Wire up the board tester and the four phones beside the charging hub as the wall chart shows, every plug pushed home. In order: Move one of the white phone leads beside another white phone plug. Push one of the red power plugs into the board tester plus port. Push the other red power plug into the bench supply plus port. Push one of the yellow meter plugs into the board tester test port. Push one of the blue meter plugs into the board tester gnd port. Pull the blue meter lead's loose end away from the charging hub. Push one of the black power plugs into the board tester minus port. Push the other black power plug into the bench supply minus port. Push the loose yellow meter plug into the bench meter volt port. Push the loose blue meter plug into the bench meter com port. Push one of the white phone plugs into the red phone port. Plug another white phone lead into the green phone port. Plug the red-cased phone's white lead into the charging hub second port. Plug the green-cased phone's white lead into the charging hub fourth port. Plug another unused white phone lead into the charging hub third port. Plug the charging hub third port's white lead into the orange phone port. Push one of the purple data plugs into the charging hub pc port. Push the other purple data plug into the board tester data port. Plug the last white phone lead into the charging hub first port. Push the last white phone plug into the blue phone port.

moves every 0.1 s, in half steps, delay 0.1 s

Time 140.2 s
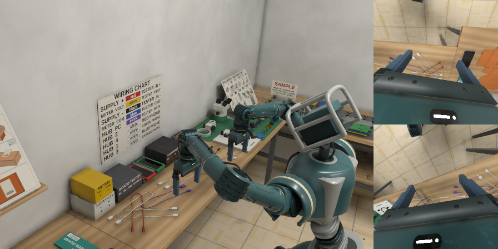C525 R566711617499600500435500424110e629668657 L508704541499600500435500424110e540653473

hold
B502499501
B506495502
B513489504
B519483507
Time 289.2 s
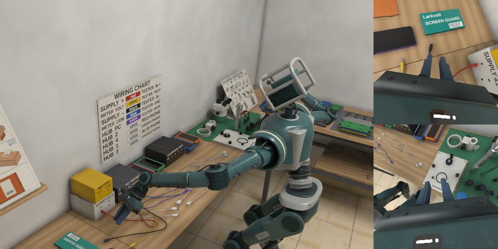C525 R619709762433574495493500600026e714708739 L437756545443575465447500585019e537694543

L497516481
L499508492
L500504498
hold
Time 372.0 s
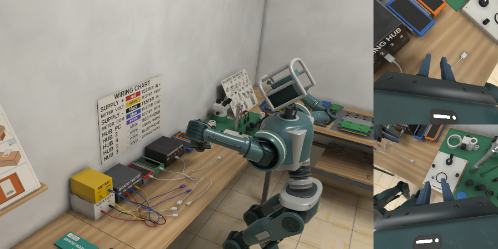C525 R619709762433574495493500600026e714709740 L528751702504574567600500494025e517673601

L540504505500554498500e482594485
L544504504500556498500
L550506505502554500500
L559516509502538500500
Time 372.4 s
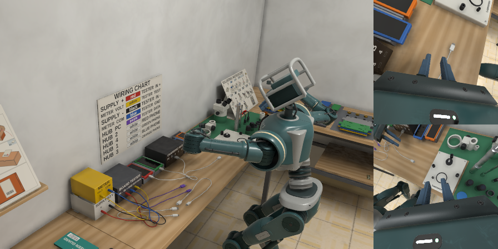C525 R619709762433574495493500600026e714709740 L535751703528574561591499458025e514688599

L565532514500516500500
L558534515500504500500
L537526509
L518516503
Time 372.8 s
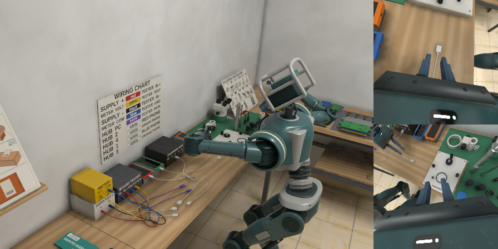C525 R619710762433574495493500600026e714709740 L549757706538574555582500443025e514693607

L508510501
hold
hold
hold
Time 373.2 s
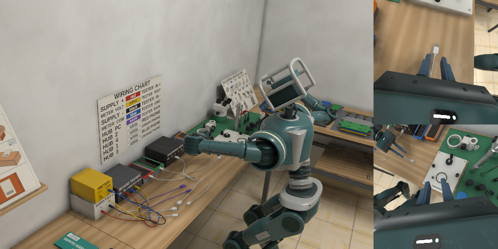C525 R619710762433574495493500600026e714709740 L551759707538574555582500443025e514694608

L505506507
L511514516500502500500
L520526526500504500500
L523532533
L520532526500502500500
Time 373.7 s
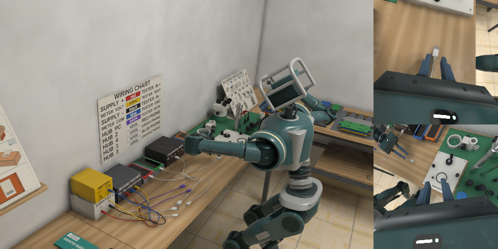C525 R619710762433574495493500600026e714709740 L553762710539574555582500442025e515696612

L513528519
L508524512
L505520505
L502512502
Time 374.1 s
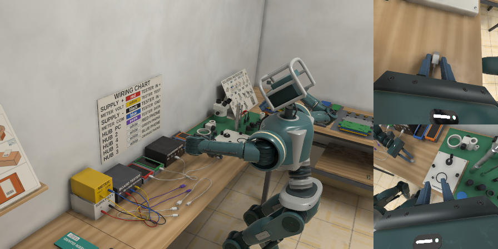C525 R619710762433574495493500600026e714709740 L556769715539574554581500441025e517700618

hold
L500504500500500500475
hold
hold
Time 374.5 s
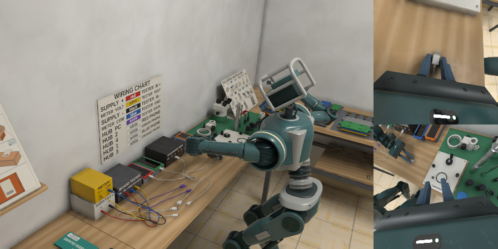C525 R619710762433574495493500600026e714709740 L556770715539574555581500442020e517701618

hold
hold
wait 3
L501492496
L497478491
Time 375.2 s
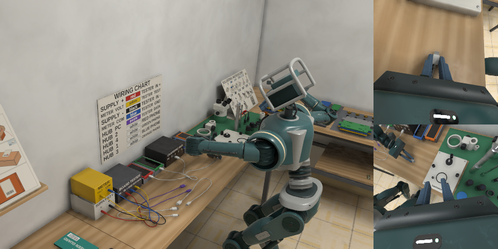C525 R619710762433574495493500600026e714709740 L556770715539574555581500442016e517701618

L492456486
Re500498500 L489442482500498500500e492454476
L489438482500480502500e498420479
L489442482498462502500
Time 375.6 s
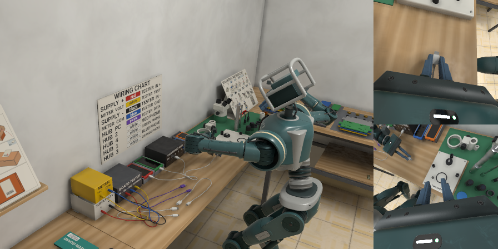C525 R619709762433574495493500600026e714709740 L554760712537574556583500444016e516690613

L487454481498458500500e515396495
L483464483500458500500e511434486
L478474486500458500500e497494473
L465480492500450500500e486534465
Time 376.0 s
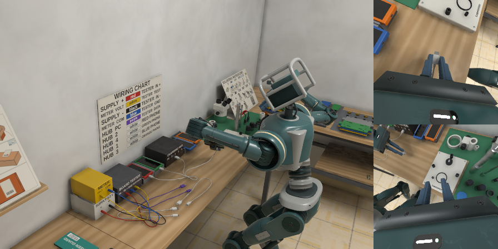C525 R619710762433574495493500600026e714709740 L552750708519575564596501471016e517676610

L448488495500442500500e487542473
L436496495502438500500e491536482
L430502496502438500500e495530495
L429506497500438500500e497526508
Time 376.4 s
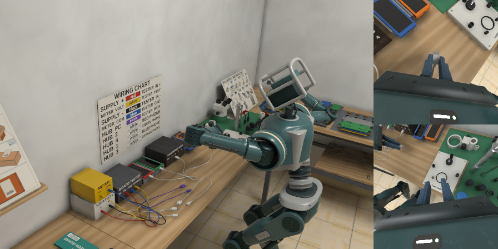C525 R619710762433574495493500600026e714709740 L542748706495575566600500507016e515683606

L431510500500440500500e499522518
L431516502500440500500e503522531
L430520504500440502500e505514540
L435526509500440502500e509512552
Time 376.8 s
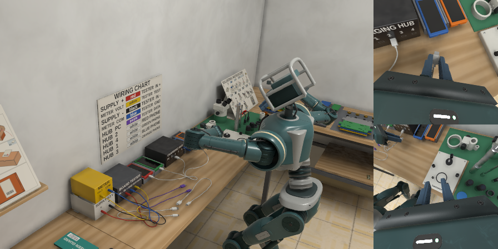C525 R619710762433574495493500600026e714709739 L527750706467575558586500550016e515688609

L443530514500444502500e513516561
L453532514500454502500
L463530512500466500500
L469532513500482500500
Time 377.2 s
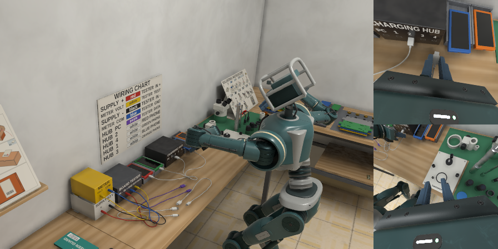C525 R619710762433574495493500600026e714709740 L514757708446574539559501581016e517692621

L473532515
L479522513
L486508510
L493502507
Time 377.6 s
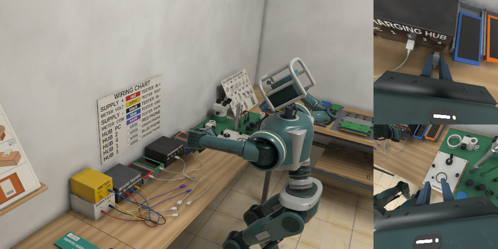C525 R619710762433574495493500600026e714709740 L507763711443574535552501585016e519696625

L497502504
hold
L500500500
hold
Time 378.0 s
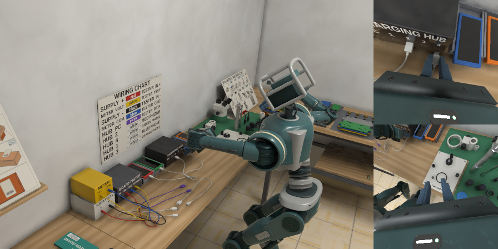C525 R619710762433574495493500600026e714709740 L507763711443574535553500585016e519697625

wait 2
L495500503
L491500504
L491500506
L491498506
L491500504
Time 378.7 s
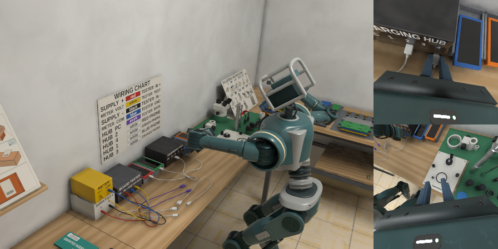C525 R619710762433574495493500600026e714709740 L505763712443574535553500585016e519697625

L491500504
hold
hold
L489500504502498502500
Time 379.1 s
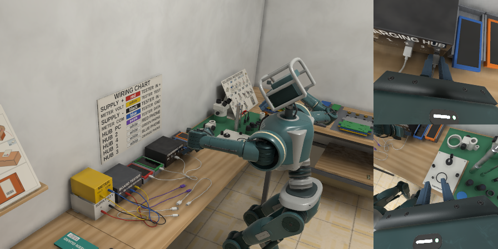C525 R619709762433574495493500600026e714709740 L504763713443575535553500585016e519697626

L484502507504498503500
L482502511503500505500
L480502511
L482502511
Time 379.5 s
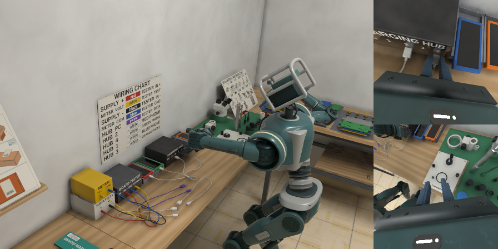C525 R619709762433574495493500600026e714709740 L503763714442574535552500585016e519697626

L487502506504500503500
L491502504
L493500503500500500500
L498500500
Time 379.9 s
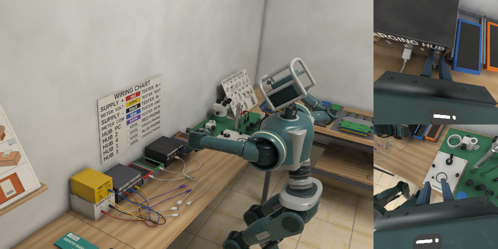C525 R619709762433574495493500600026e714709739 L503763714442574535552500585016e519698626

L500500498
L502500498500502500500
hold
hold
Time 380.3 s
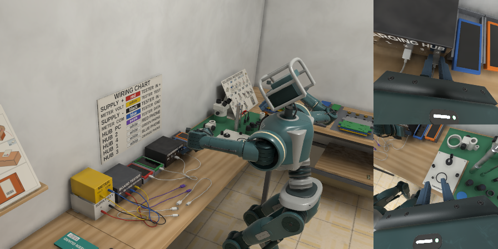C525 R619710762433574495493500600026e714709740 L503763714443574535553500585016e519697626

L502500498500500498510
L502500498500500498509e500492500
hold
L500498500
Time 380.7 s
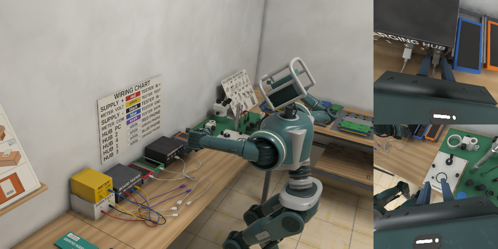C525 R619709762433574495493500600026e714708739 L503763713443574535553500585025e519697626

L500498500
L503488496
L509476494
L521464487
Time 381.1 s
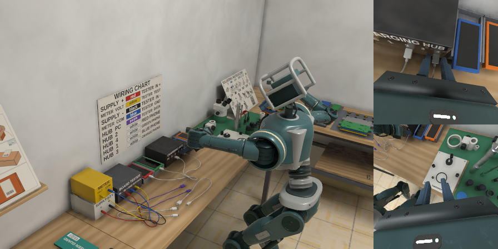C525 R619710762433574495493500600026e714708739 L504761713443574535553500585025e519696626

L530458481
L528464481
L521476485
L511488494
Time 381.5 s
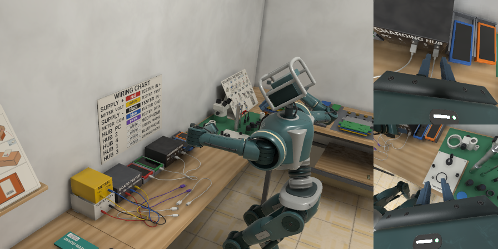C525 R619710762433574495493500600026e714708739 L510753709443574536553500585025e518691622

hold
hold
hold
L499500486500492500500
L496500467500482500500
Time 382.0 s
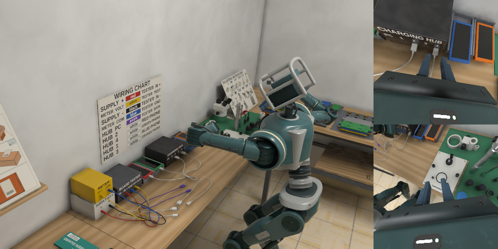C525 R619710762433574495493500600026e714708739 L510752709443574535553500585025e518690622

L493498440500470500500e497492485
L491496415500458500500
L490496395500446502500
L488494384500440502500
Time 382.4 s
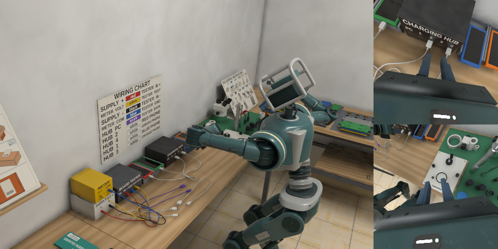C525 R619710762433574495493500600026e714709740 L509752694436574520529499596025e516690617

L490496376498438500500e491502460
L490496376498438500500e492500456
L492496377500438500500e494490454
L494496377500436500500e498470457
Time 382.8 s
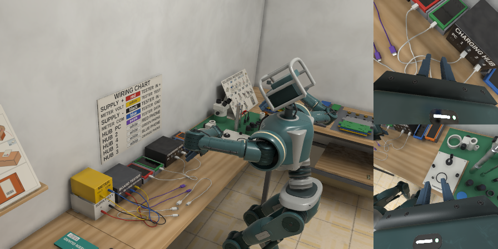C525 R619709762433574495493500600026e714709740 L508751671433574493489500599025e515690609

L494494377498436500500e500464453
L496494377498436500500e502466445
L496498384498436500500e503476448
L499502392498438502500e502494443
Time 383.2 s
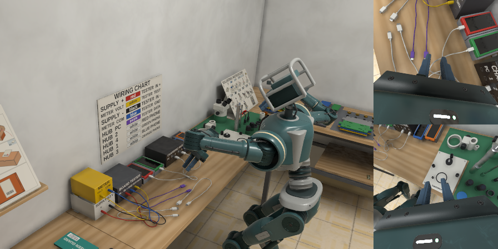C525 R619709762433574495493500600026e714709740 L507750642446575461441499581025e515682595

L499510402498448500500e503510438
L500518411500460500500e506514434
L498528420500478500500
L496534430
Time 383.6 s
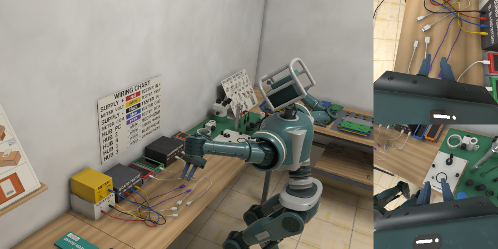C525 R619710762433574495493500600026e714709740 L507753623461575446418500558025e516684585

L497530451
L499522471
L498512487
L499506496
